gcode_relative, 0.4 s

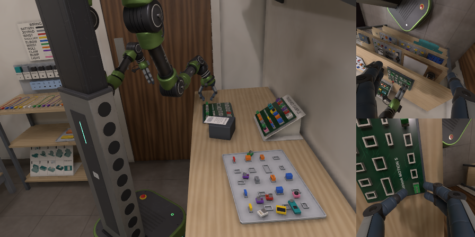R 601 -126 69, -3 7 -100, -52 85 8, 32, tips 0 -25 145, 12 23 146, -12 24 146. L 441 190 187, 0 -48 -88, 68 64 -36, 126, tips 0 75 145, 12 -74 147, -12 -74 147. Base. Camera -617 -991 679, 66 61 -44, 64 -76 -10

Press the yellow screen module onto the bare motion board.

T1 G91 G1 X-61.0 Y-71.8 Z5.6 A-0.4 B0.3 C-10.8 S33.7
T2 G91 G1 X-0.3 Y-0.4 Z0.2
